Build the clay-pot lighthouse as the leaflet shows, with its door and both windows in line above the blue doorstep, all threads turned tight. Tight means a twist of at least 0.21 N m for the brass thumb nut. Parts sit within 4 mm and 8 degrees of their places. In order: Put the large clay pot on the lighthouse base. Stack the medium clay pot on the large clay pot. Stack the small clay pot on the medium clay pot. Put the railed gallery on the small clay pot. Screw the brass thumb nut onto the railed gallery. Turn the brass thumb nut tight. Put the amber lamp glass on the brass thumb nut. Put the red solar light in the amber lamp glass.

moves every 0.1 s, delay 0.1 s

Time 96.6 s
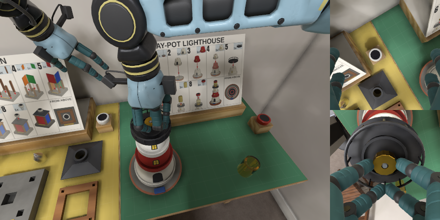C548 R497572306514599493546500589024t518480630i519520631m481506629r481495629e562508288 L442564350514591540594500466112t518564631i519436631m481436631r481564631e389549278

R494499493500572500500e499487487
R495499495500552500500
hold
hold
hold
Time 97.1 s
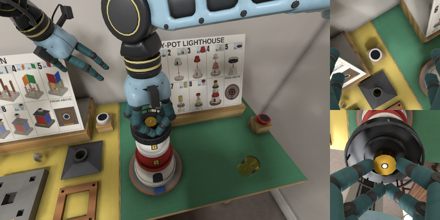C548 R494572304505599485595500532024t518480630i519520631m481506629r481495629e562504285 L442564350514591540594500466112t518564631i519436631m481436631r481564631e389549278

hold
hold
Rt500493500i500504500m500490495
Rt500494500
Rt500494499
Rt500494500i500504500
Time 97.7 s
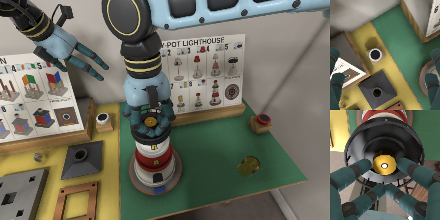C548 R494572304505599485595500531033t518474630i519523631m481506629r481495629e562504285 L442564350514591540594500466112t518564631i519436631m481436631r481564631e389549278

Rt500497500i500505500
Rt500499501
hold
hold
hold
R505500500500476500500
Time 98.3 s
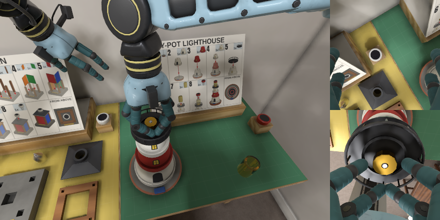C548 R494572304505599485595500531040t518472631i519528631m481506629r481495629e562504285 L442564350514591540594500466112t518564631i519436631m481436631r481564631e389549278

R507500502500452500500e501510511
R508500505500434500500e501513513
R507499507500428500500e501514513
R506499508500426500500e502514512
R504500508500425500500e504514512
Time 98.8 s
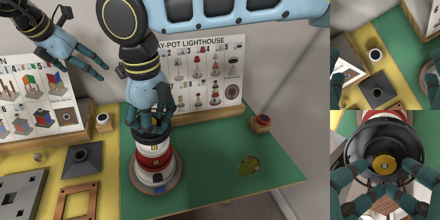C548 R497572306513599492550500587040t518472631i519528631m481506629r481495629e563509289 L442564350514591540594500466112t518564631i519436631m481436631r481564631e389549277

R502500508500425500500e505514511
R500500508500425500500e507514511
R498500509500425500500e508514510
R496500508500425500500e509515510
R494500506500425500500e510516510
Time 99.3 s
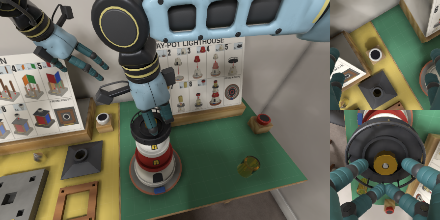C548 R497572310513599508447500585040t518472631i519528631m481506629r481495629e566515294 L442564350515591540594500466112t518564631i519436631m481436631r481564631e389549278

R493499504501425500500e511517510
R492499502501425500500e511518510
R491499500501425500500e511519510
R491500499500425500500e510520510
R491500497500425500500e509521510
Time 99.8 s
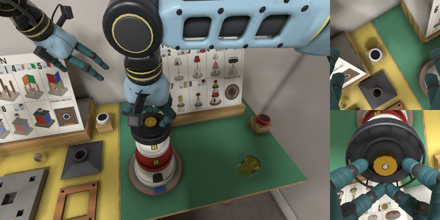C548 R493572312499599515400500493040t518472631i519528631m481506629r481495629e570522298 L442564350515591540594500466112t518564631i519436631m481436631r481564631e389549278

R492500494500425500500e507523510
R494500492500425500500e506523509
R495499491501425501500e504523509
R497499490500425501500e502522508
R499499489500424501500e499521508
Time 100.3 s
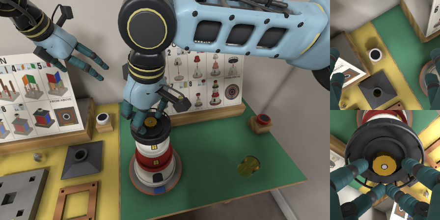C548 R489572309486599506460500408040t518472631i519528631m481506629r481495629e572531301 L442564350514591540594500466112t518564631i519436631m481436631r481564631e389549277

R501500489500424500500e495519507
R503500489501425500500
R505500490501425501500
R507500491500425501500e489517506
R508500493500429500500e488514505
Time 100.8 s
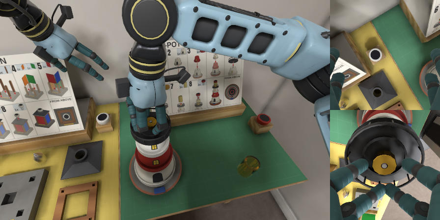C548 R490572305488599491562500422040t518472631i519528631m481506629r481495629e569538304 L442564350514591540594500466112t518564631i519436631m481436631r481564631e389549277

R507500495500449500500e490508503
R504500496500472500500e495503501
R503500498500489500500
hold
hold
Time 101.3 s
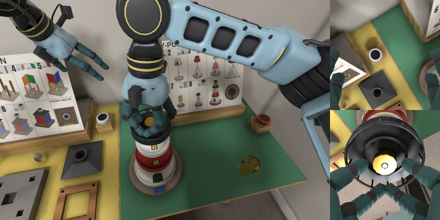C548 R492572304495599485594500467040t518472631i519528631m481506629r481495629e567540305 L442564350514591540594500466112t518564631i519436631m481436631r481564631e389549278

hold
Rt501511500i500489500m500508502r500491502
hold
Rt500511500i500489500m500508502r500491502
R500499499500504500500t500500499i500500499m500499500r500501500
R498500500500524500500t500503498i500494497m500490497r500510497
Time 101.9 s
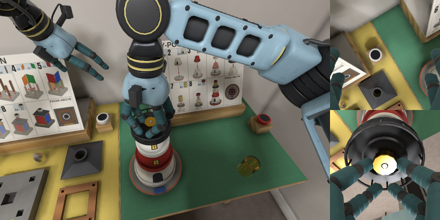C548 R492572304495599485594500467025t519480632i519521631m481513630r481487630e567540305 L442564350515591540594500466112t518564631i519436631m481436631r481564631e389549277

R496500501500547500500t500507496i500488495m500484494r500516494
R495500504500565500500t500509497i500486495m500485494r500515494e511489496
R495499506500572501500t500509497i500486495m500488495r500512495e512486495
R496499507500575501500i500487496e510483494
R498499508500575501500e508481493
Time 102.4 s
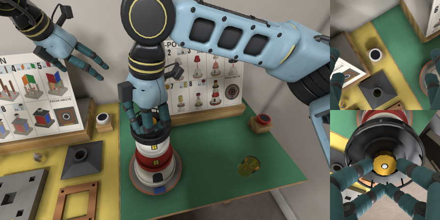C548 R489572306486599493548500412024t519480630i519520630m481506629r481494629e571536303 L442564350515591540594500466112t518564631i519436631m481436631r481564631e389549277

R500499509500575500500
R502499509500575500500
R504499508500576500500e499479492
R507499507500576501500e497478491
R508499506500575501500e495478491
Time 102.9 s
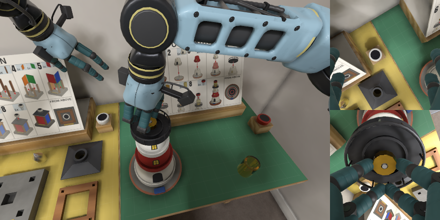C548 R489573310487599509445500417024t519480630i519520630m481506629r481494629e572527300 L442564350514591540594500466112t518564631i519436631m481436631r481564631e389549277

R510499504500575500500e492479491
R510499502500575500500e490480491
R511499500500576500500e489480491
R511499498500576500500e488482491
R511499496501576500500e488483491
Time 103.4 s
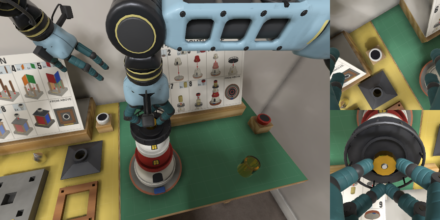C548 R493573312501599515400500510024t518480630i519520630m481506629r481494629e568519296 L442564350514591540594500466112t518564631i519436631m481436631r481564631e389549277

R510499494501575500500e488485491
R509499492500575500500e489486491
R507499491500575500500e490487491
R505499490500575500500e491487492
R503499489500575500500e493488491
